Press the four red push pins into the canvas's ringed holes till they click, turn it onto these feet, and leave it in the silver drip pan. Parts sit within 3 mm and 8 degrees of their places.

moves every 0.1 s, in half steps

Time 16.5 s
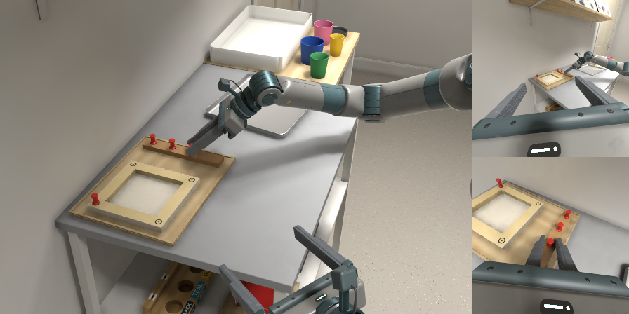C536 R469719564426568500500501600030e596698589 L510663413451516586585488550128e589721336

hold
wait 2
R502496499
R502476499
R497454499
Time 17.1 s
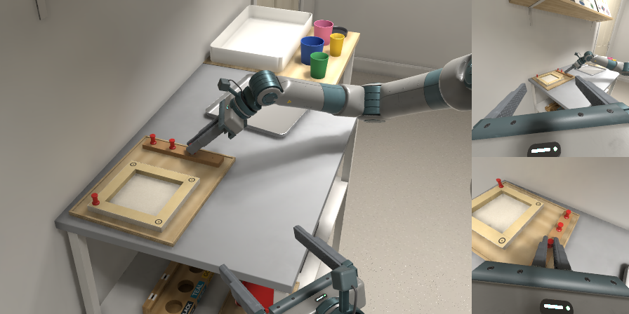C536 R469718564427568500500501600015e596697589 L510663413451516586585488550128e589721336

R479428490501498502500
R455422480501496502500
R420442468500492500500
R394466460500490500500
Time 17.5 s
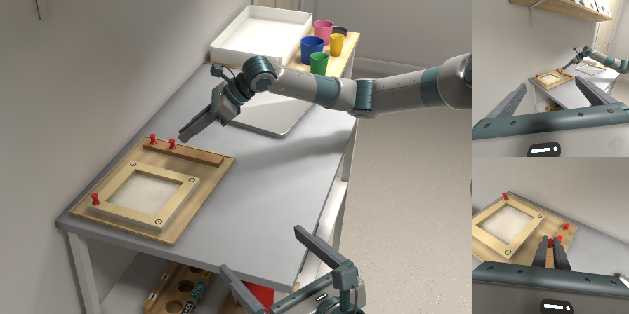C536 R463707562426568498498500600015e587693588 L510663413451516586585488551128e589721336

R377486454500490500500
R374494452501490502500
R381504454501490502500
R393514458501490502500
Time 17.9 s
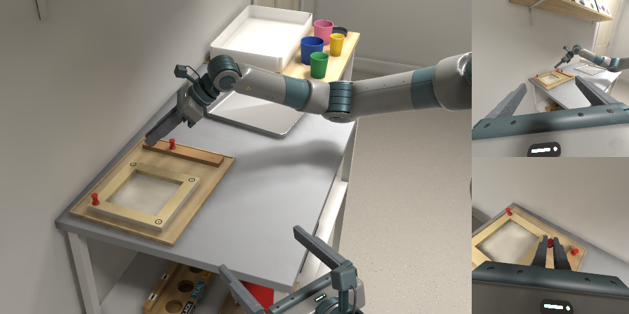C536 R441706554427568493491501600015e569689576 L510663413451516586585488550128e589721336

R428530471
R462540482501496502500
R488534496
hold
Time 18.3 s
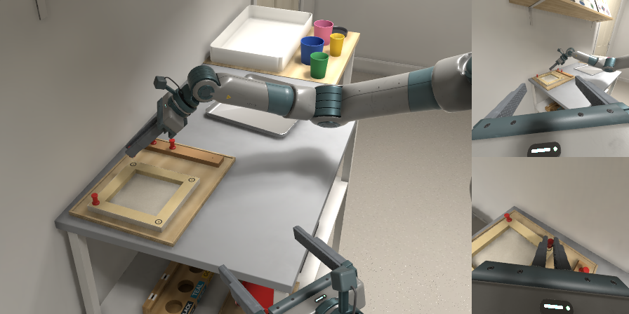C536 R432711550427568491488500599015e562688569 L510663413451516586585488550128e589721336

hold
hold
hold
R502500499
R501504497
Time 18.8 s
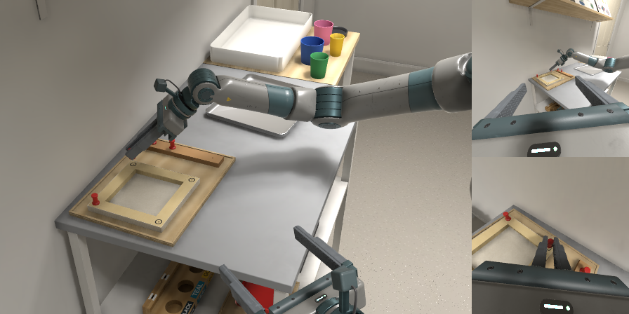C536 R432712550427568491488500599015e562688569 L510663413451516586585488550128e589721336

R501510497
R501512497
R502512499
R502512499
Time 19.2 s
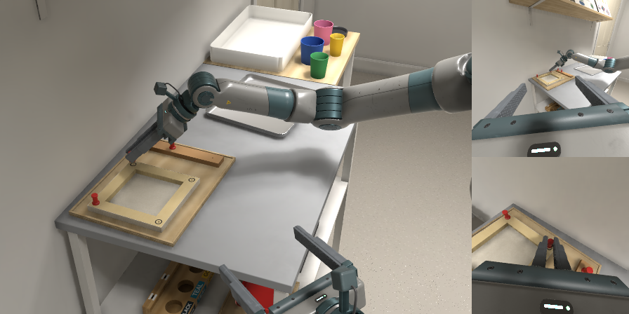C536 R431715550427568491488500599015e563689568 L510663413451516586585488550128e589721336

R503512501
R503514501
R502516499
R502518499
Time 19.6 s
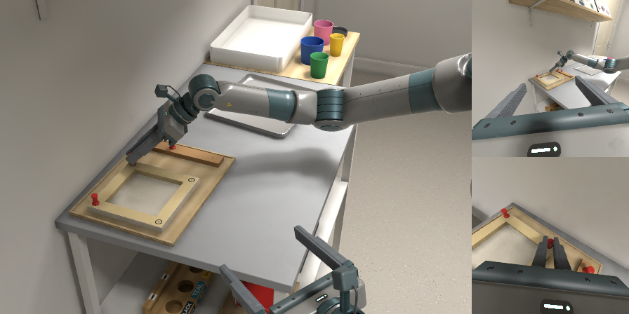C536 R431716550426567491488500599015e563690568 L510663413451516586586488550128e589721336

R502520499
R502522499
R502528499
R503530501
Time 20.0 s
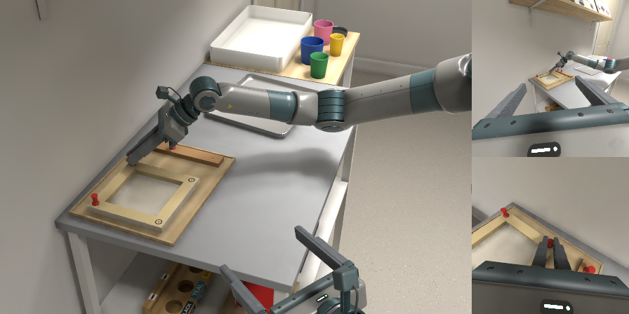C536 R431717550426566491488500599015e563691568 L511663413451516586586488550128e589721337

R503534501
R502534499
R501500502499500498500
hold
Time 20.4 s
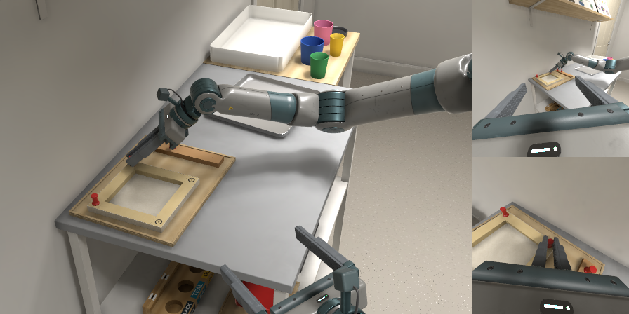C536 R431718550425566491488500599015e564691568 L511663413451516586585488550128e589721337

hold
hold
hold
hold
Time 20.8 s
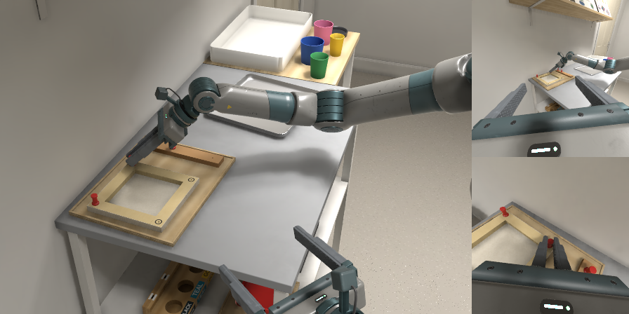C536 R431718550426567491488501599015e563691568 L510663413451516586585488550128e589721336

R504502499501500497525
hold
hold
R502496499
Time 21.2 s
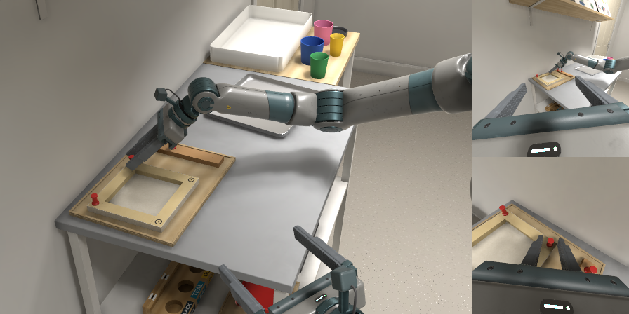C536 R431718550427568491488500599040e563691568 L510663413451516586585488550128e589721336

R504488501
R504468501
R515448507500502500500
R537434520500504500500
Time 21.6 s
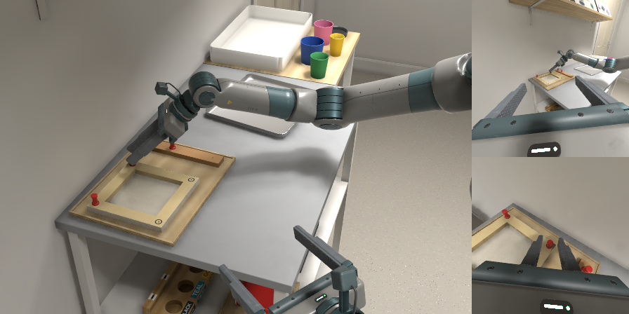C536 R433713550427568491489500599040e563689569 L510663413451516586585488550128e589721336

R565440538500506500500
R590462559501510497500
R602488569501512497500
R609504575501514497500
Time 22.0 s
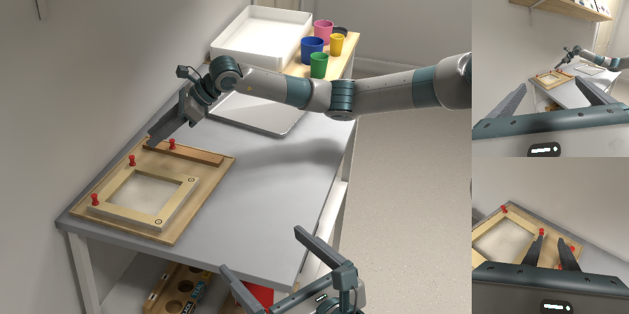C536 R447707560427568496495500600040e572689579 L510663413452516586586488550128e589721336

R603510571499512498500
R585508558499510498500
R561504539499508498500
R533502520
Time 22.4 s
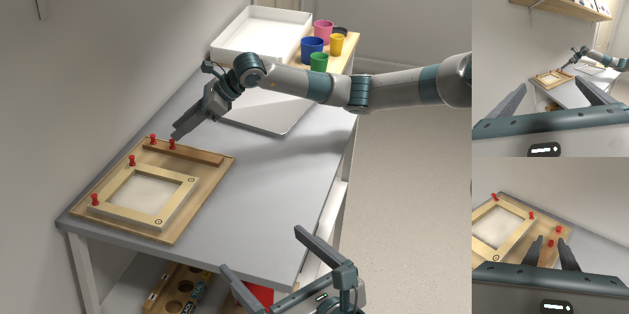C536 R460709569427569501501500600040e586690589 L510663413451516586586488550128e589721336

R514500508
hold
hold
hold
hold
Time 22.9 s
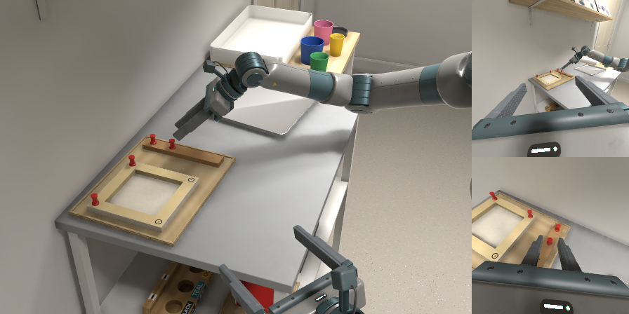C536 R461709570428569501501500600040e588690590 L510663413451516586585488550128e589721336

R494508500
R485520501501500502500
R477534500
R474542499
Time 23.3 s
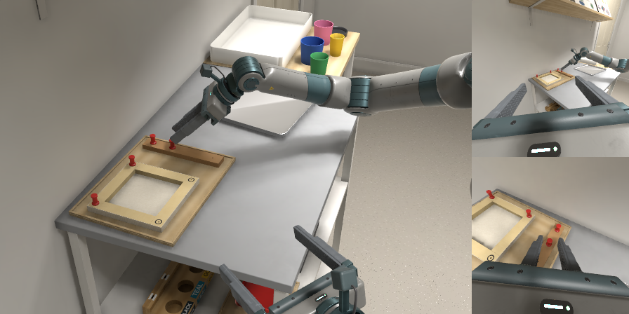C536 R458713570427569501501500600040e587691588 L510663413451516586585488550128e589721336

R478540499
R487534500501500502500
R496520499
hold
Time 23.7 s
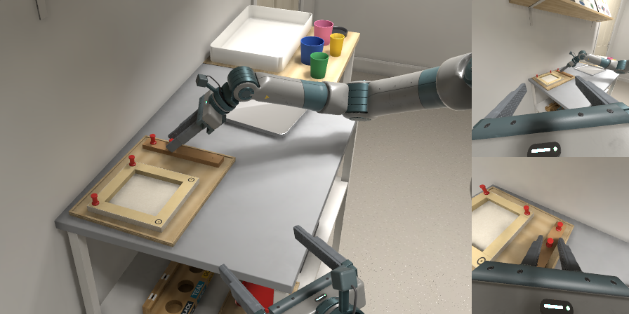C536 R456719570427568501501500600040e586694586 L510663413451516586585488550128e589721336

hold
R501498497500500500490
hold
hold
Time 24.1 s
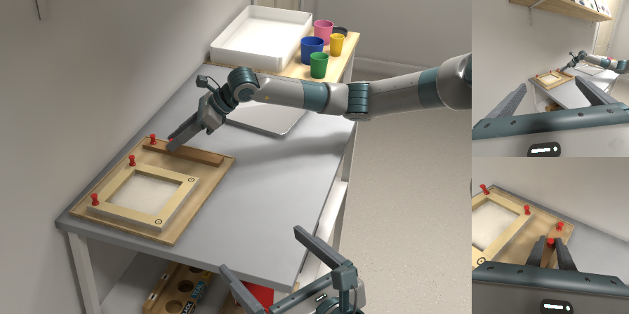C536 R455719570427568501501500600030e586694586 L510663413451516586585488550128e589721336

hold
R502496499500500500470
hold
hold
hold
